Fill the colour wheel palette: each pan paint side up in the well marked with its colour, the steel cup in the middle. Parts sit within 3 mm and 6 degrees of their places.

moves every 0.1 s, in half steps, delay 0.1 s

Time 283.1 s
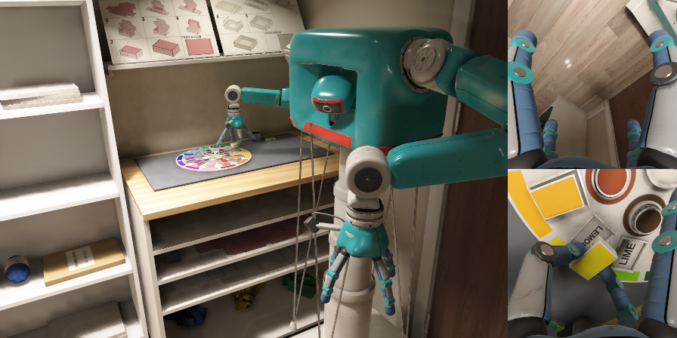C521 R473627657500600500453500589025t500481623i588500615m500519623r410500614e545577650 L540614392499600499456500590126t500573623i573500623m500427623r427500623e610543384

R500508494
hold
hold
hold
hold
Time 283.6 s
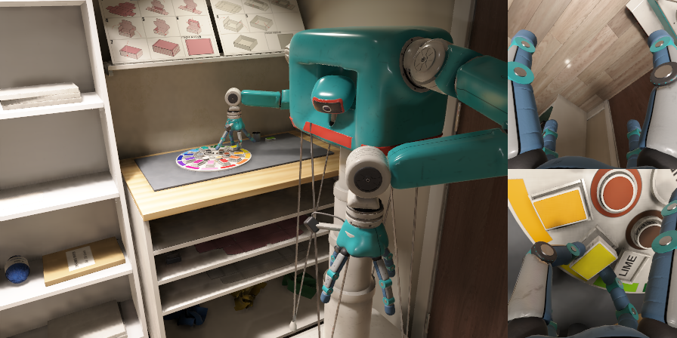C521 R473629656499600500451500587025t500481623i588500615m500519623r410500614e545578649 L540614392499600499456500590126t500573623i573500623m500427623r427500623e610543384

R501502499
R503506497
R501508499500502500500
R500510500
R500508500
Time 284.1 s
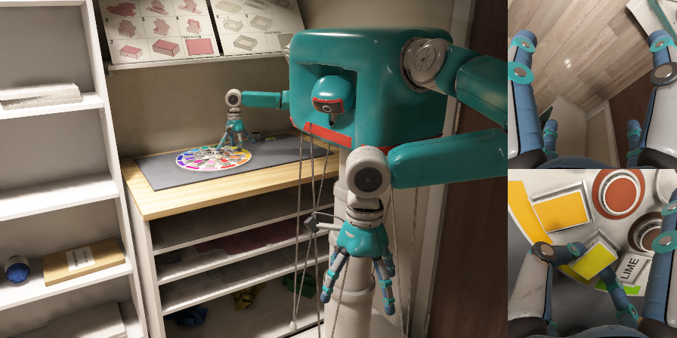C521 R473631656500600500451500587025t500481623i588500615m500519623r410500614e546578648 L540614392499600499456500590126t500573623i573500623m500427623r427500623e610543384

R500506500
hold
hold
Rt500502499i503500497m500497499r498500498
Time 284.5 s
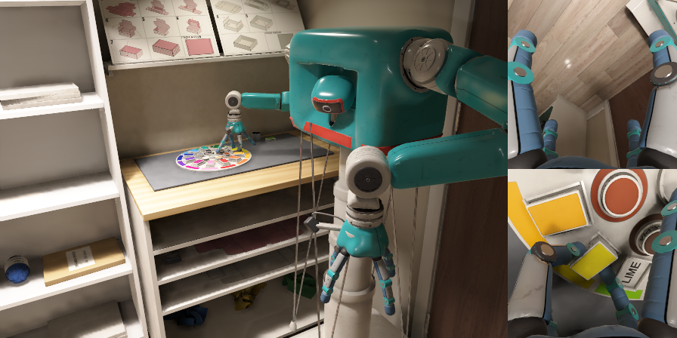C521 R473632656499600500452500588025t500481623i588500615m500519623r410500614e546579648 L540614392499600499456500590126t500573623i573500623m500427623r427500623e610543384

R500496500t500501500i501500499m500499500r499500499
Rt500499500i501500500m500501500r499500500
R501494501t500498500m500502500
R504482504t500496500m500503500
R509468511t500495500m500504500r499500500
R523458528t500493500i504500497m500507500r497500497
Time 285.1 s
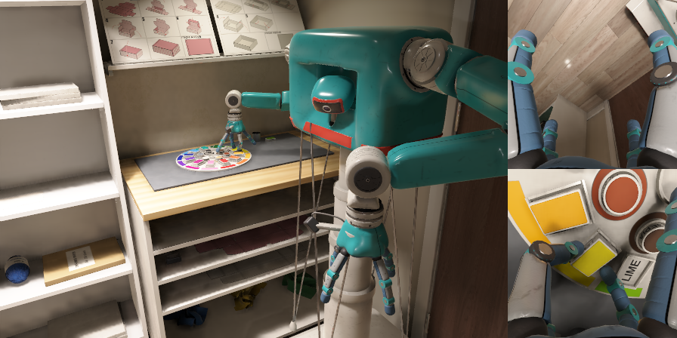C521 R474631656499600500452500588029t500479623i588500615m500521623r410500614e546578648 L540614392499600499456500590126t500573623i573500623m500427623r427500623e610543384

R541454550500502500500t500495500i506500496r496500496
R558466573500504500500i506500495
R573484589499504499500r494500495
R583494600500504500500i503500497
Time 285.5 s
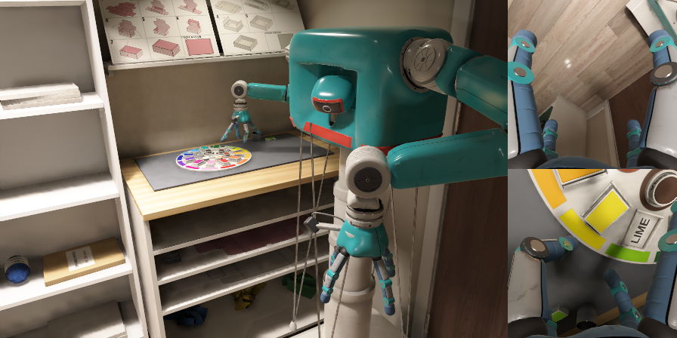C521 R482623666499600500453499588042t500472623i593500611m500528623r410500614e553573651 L540614392499600499456500590126t500573623i573500623m500427623r427500623e610543384

R583498603500504500500i503500497r494500495
R581504601501506499500i503500497r497500498
R578512596i502500498
R567526584500504500500
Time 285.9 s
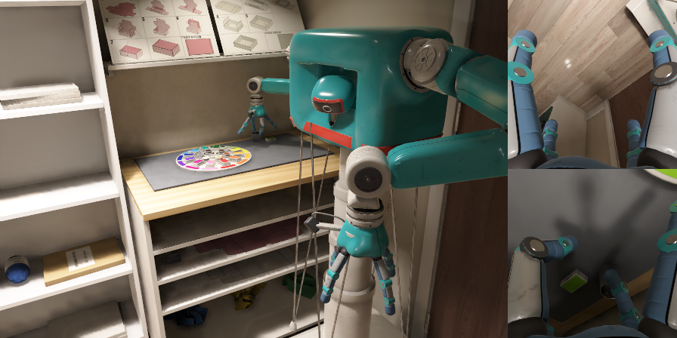C521 R499623688500600500456500590043t500472623i593500611m500528623r404500609e562566653 L540614392499600499456500590126t500573623i573500623m500427623r427500623e610543384

R554536566
R534534543i502500498
R518522522
R507510507i502500498
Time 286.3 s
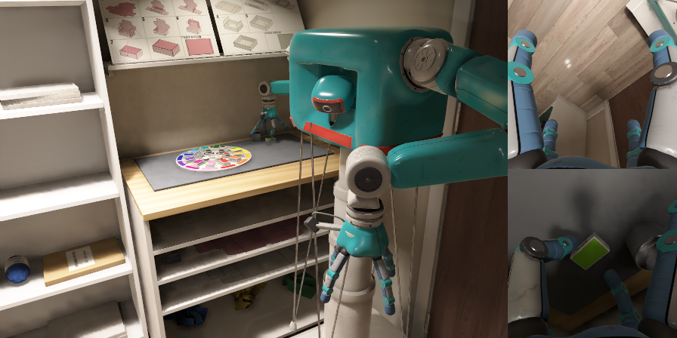C521 R511630703500600499458501591043t500472623i592500612m500528623r404500609e562565653 L540614392499600499456500590126t500573623i573500623m500427623r427500623e610543384

R501502501i502500498
hold
hold
R499504499t500504500i506500495m500495500
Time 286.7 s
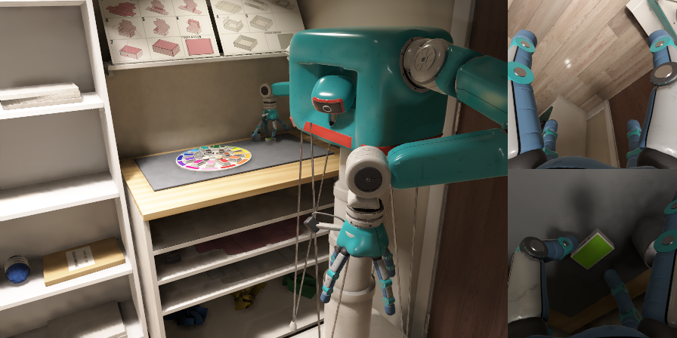C521 R512631704500600500458500591043t500472623i590500614m500528623r404500608e562566653 L540614392499600499456500590126t500573623i573500623m500427623r427500623e610543384

R500510500t500505500
R500516500t500505500m500495500
R501516499t500505500m500494500
R501512499t500505500m500495500
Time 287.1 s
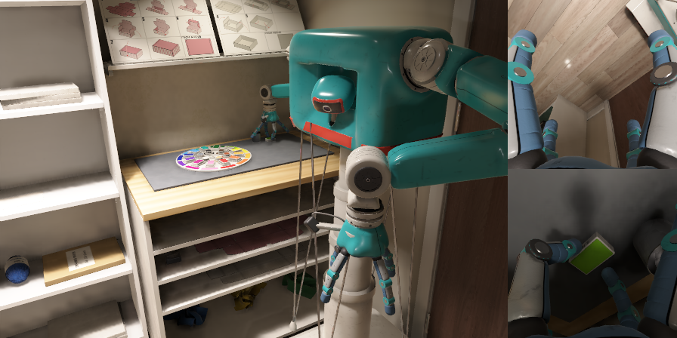C521 R512634704500600500458500591033t500477623i595500609m500523623r404500608e561567653 L540614392499600499456500590126t500573623i573500623m500427623r427500623e610543384

R501506501t500505500m500494500
R501502501t500505500m500494500
Rt500502499m500497499
Ri499500501m500496498r502500502
R500498500t500502498i498500502r504500503
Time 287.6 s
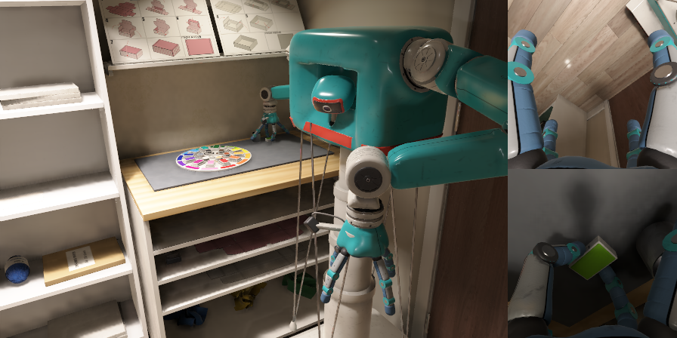C521 R512635704500600500458500591025t500481624i596500609m500519624r404500608e561567652 L540614392499600499456500590126t500573623i573500623m500427623r427500623e610543384

R496484496i497500502r505500504
R488468489500496500500m500497498
R469448475500490500500
R448438459500482500500i497500502r502500501
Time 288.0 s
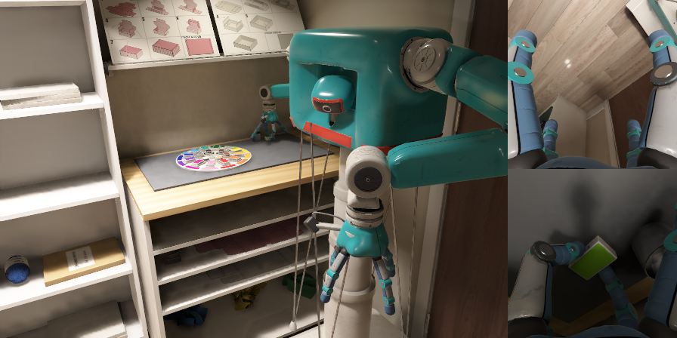C521 R511632703500600500457500590025t500481623i593500611m500519623r408500612e562566653 L540614392499600499456500590126t500573623i573500623m500427623r427500623e610543384

R423442442500474500500
R406452428500468500500
R400474422500464500500
R397492420500464500500
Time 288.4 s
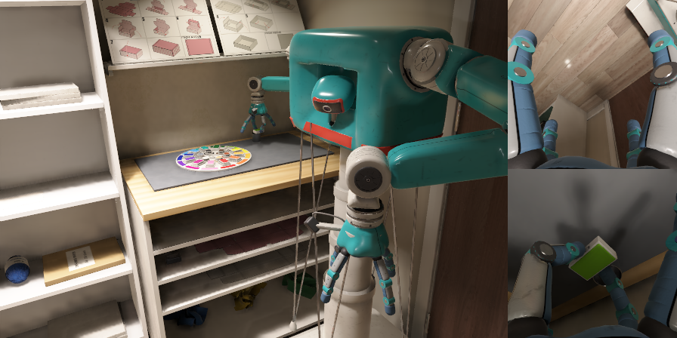C521 R496621691500600500441500581025t500481623i590500613m500519623r410500613e559564655 L540614392499600499456500590126t500573623i573500623m500427623r427500623e610543384

R397504420500464500500
R402512424500466500500
R415528436500472500500
R435540450499478501500
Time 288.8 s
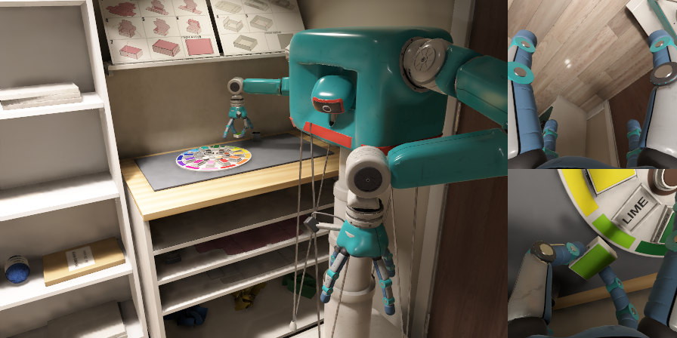C521 R474621674500600501422500562025t500481623i590500613m500519623r410500613e544567657 L540614392499600499456500590126t500573623i573500623m500427623r427500623e610543384

R458536469499484501500
R479522484500492500500
R494510495
hold
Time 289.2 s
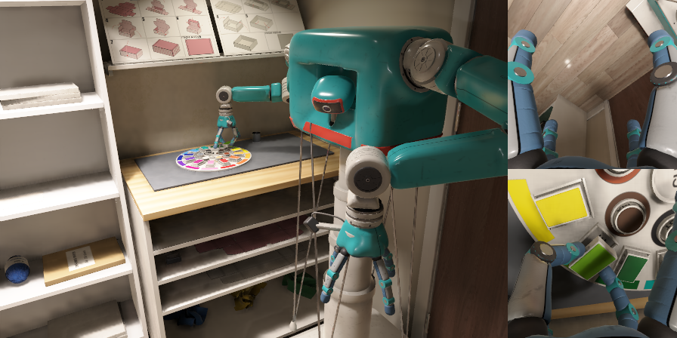C521 R463629666500600501415500552025t500481623i590500613m500519623r410500613e535570655 L540614392499600499456500590126t500573623i573500623m500427623r427500623e610543384

hold
hold
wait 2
R501502499
R503506500500498500500
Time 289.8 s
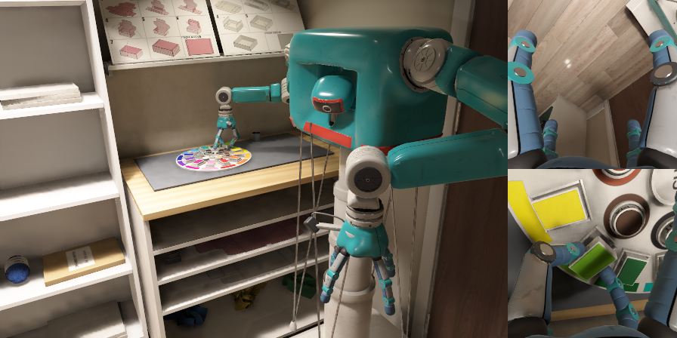C521 R463629666500600500415500552025t500481623i590500613m500519623r410500613e535571655 L540614392499600499456500590126t500573623i573500623m500427623r427500623e610543384

R501508501
R501510501
R500510500
R500506500
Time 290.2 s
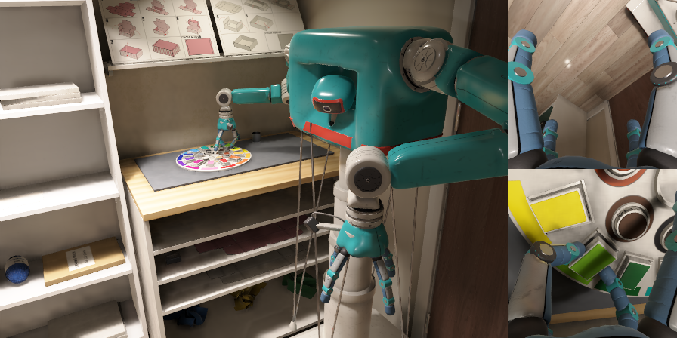C521 R464631666500600501414500551025t500481623i590500613m500519623r410500613e535571654 L540614392499600499456500590126t500573623i573500623m500427623r427500623e610543384

R500502500
hold
hold
Rt500501500m500498500
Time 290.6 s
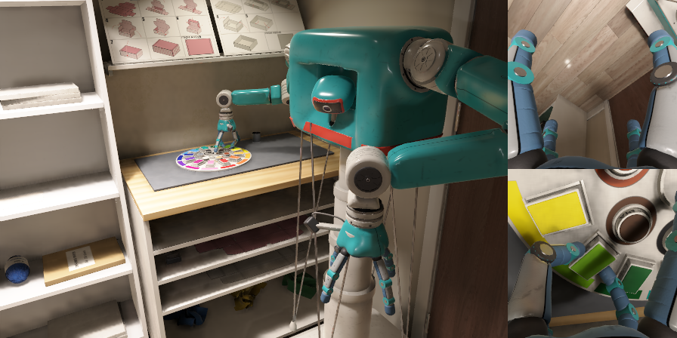C521 R464632666500600501414500551025t500481623i590500613m500519623r410500613e535572654 L540614392499600499456500590126t500573623i573500623m500427623r427500623e610543384

R500496500t500499500m500499500
Rt500498500m500501500
R501494501t500497500m500503500
R504484504t500496500m500504500
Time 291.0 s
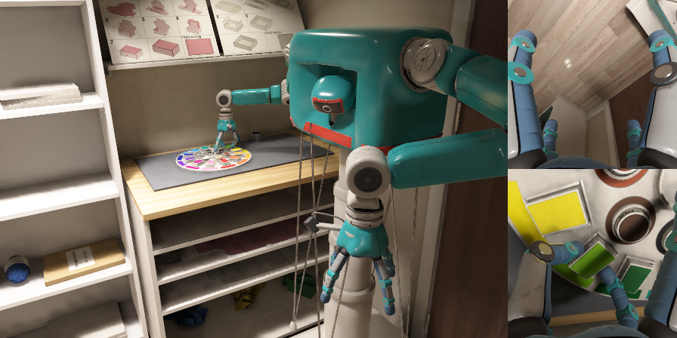C521 R464632666500600500414500551028t500479623i590500613m500520623r410500613e535572654 L540614392499600499456500590126t500573623i573500623m500427623r427500623e610543384

R509472511t500493500i502500499m500509500r498500499
R523464528t500488500i504500497m500513500r496500497
R540464549i504500497r496500497
R558476573i504500497r496500497
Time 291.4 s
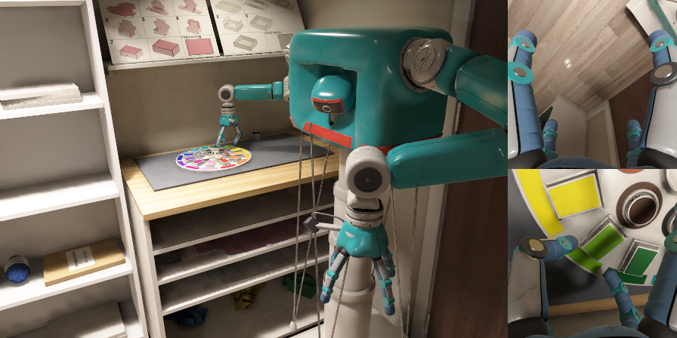C521 R467626670500600500414500551048t500469623i593500611m500530623r408500611e537569656 L540614392500600499456500590126t500573623i573500623m500427623r427500623e610543384

R572490591
R578498599t500499500
R578498599m500501500r499500499
R573498589
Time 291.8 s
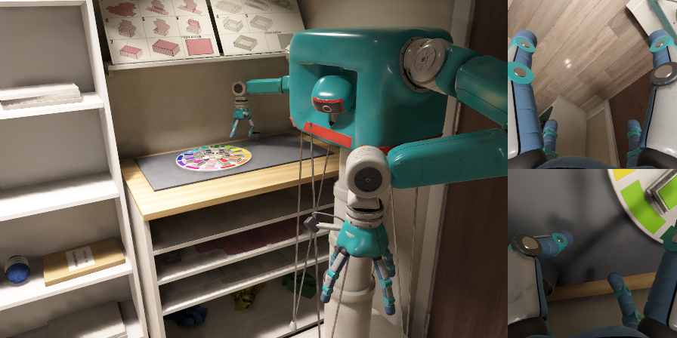C521 R483625690500600500414500551056t500465623i596500609m500535623r404500609e546563658 L540614392499600499456500590126t500573623i573500623m500427623r427500623e610543384

R561498576
R543498554
R526498534
R512498513
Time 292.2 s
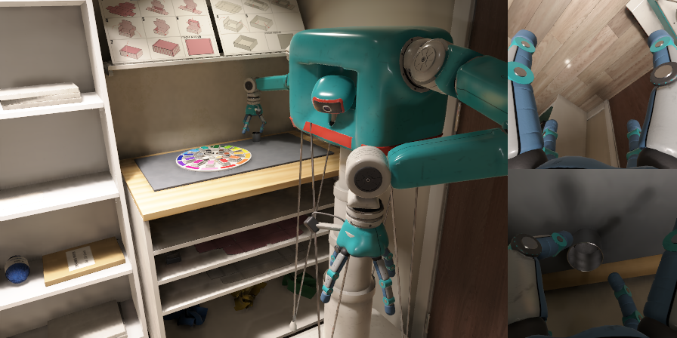C521 R494625704500600500414500551056t500465623i596500609m500535623r404500608e550560659 L540614392499600499456500590126t500573623i573500623m500427623r427500623e610543384

R503498503
hold
hold
R500508500t500505500m500495500
R501518501
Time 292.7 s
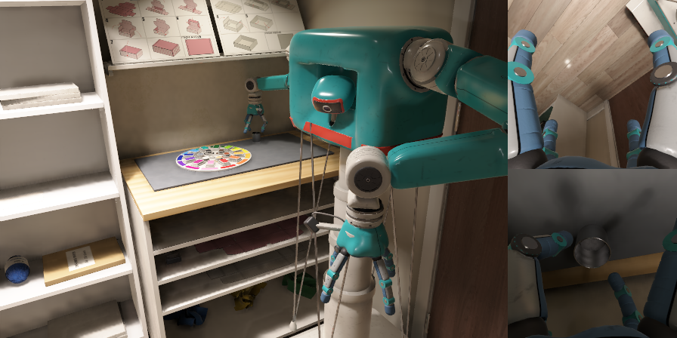C521 R495625706500600500414500551056t500465623i596500609m500535623r404500608e550559659 L540614392499600499456500590126t500573623i573500623m500427623r427500623e610543384

R501526501t500505500m500495500
R501528501t500505500m500495500
R500520500t500505500m500495500
R500512500t500505500m500495500
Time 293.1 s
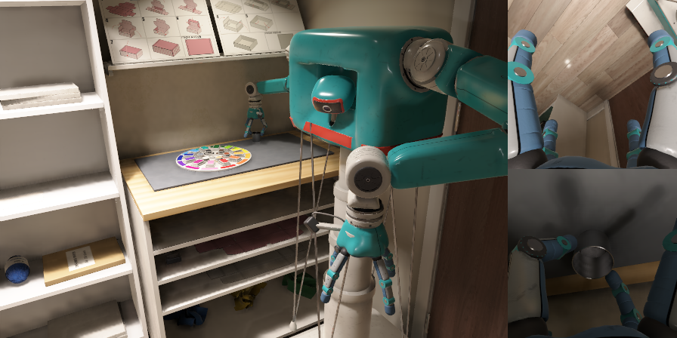C521 R495630706500600500414500551045t500471623i596500609m500529623r404500608e549562659 L540614392499600499456500590126t500573623i573500623m500427623r427500623e610543384

Rt500505500m500495500
Rt500501500m500497499
Rt500502499i498500501m500495498r503500503
R500496500i497500502
R497484495t500504498i497500503m500494498r505500504
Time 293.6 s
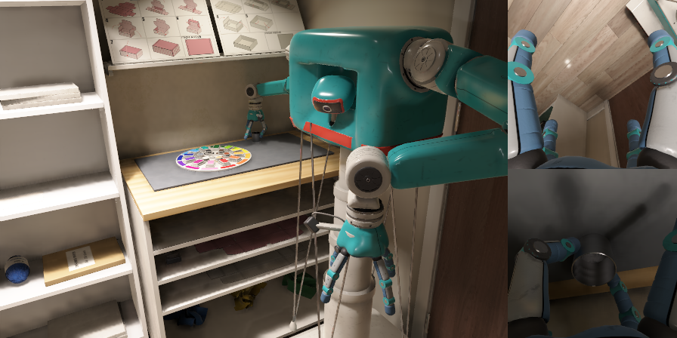C521 R495632706500600500414500551039t500474623i595500609m500526623r404500609e548563658 L540614392499600499456500590126t500573623i573500623m500427623r427500623e610543384

R492470488t500504499i496500503
R477452469
R459442447i496500503r503500502
R443454423
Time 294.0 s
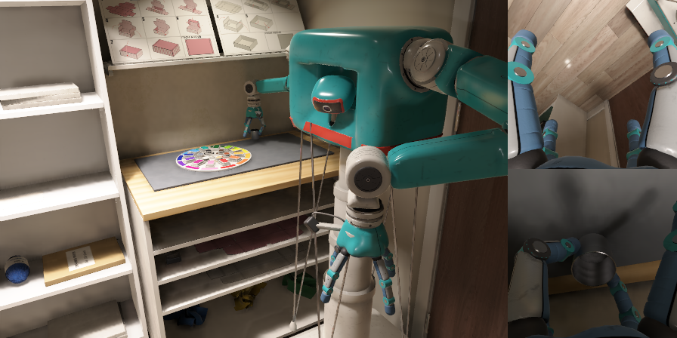C521 R493626702500600500414500551038t500475623i591500613m500526623r409500613e550561659 L540614392499600499456500590126t500573623i573500623m500427623r427500623e610543384

R430474404
R421488396
R421496393
R421498393
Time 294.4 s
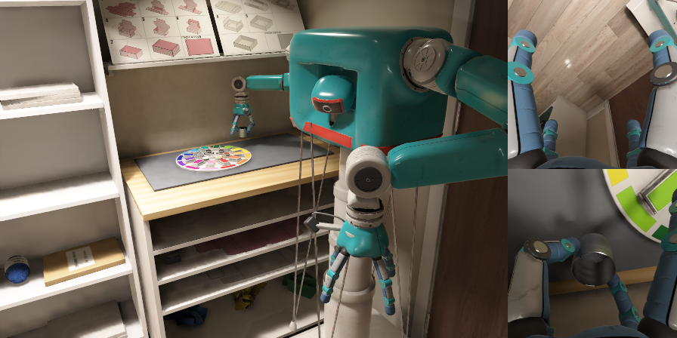C521 R478619683500600501414500551038t500475623i589500614m500526623r411500614e547562659 L540614392499600499456500590126t500573623i573500623m500427623r427500623e610543384

R420498392
R423498394
R426502400
R437512415
